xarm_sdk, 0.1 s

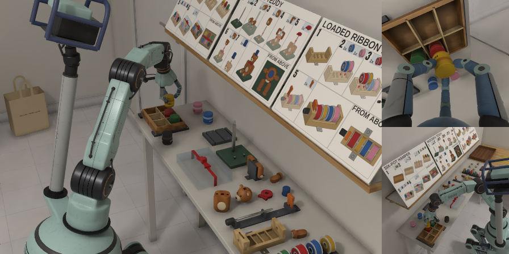R 486 400 123, 24 19 -95, 78 54 30, 37, tips 0 -28 146, 23 13 146, -22 13 146. Base. Camera -404 -1370 1065, 43 76 -48, 87 -49 0
arm.set_servo_cartesian([486.1, 399.9, 123.3, 162.4, -1.0, 125.1])
arm.set_gripper_position(222)
arm.move_thumb(0.0, -27.7, 146.3)
arm.move_index(22.6, 12.9, 146.1)
arm.move_middle(-22.4, 13.3, 146.5)
base.move(0.0, 0.0, 0.0)

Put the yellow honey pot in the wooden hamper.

arm.set_servo_cartesian([488.8, 442.0, 114.3, 162.4, -1.0, 128.6])
arm.set_gripper_position(135)
arm.move_thumb(0.0, -14.1, 141.4)
arm.move_index(6.7, 3.8, 139.1)
arm.move_middle(-5.5, 3.3, 138.6)
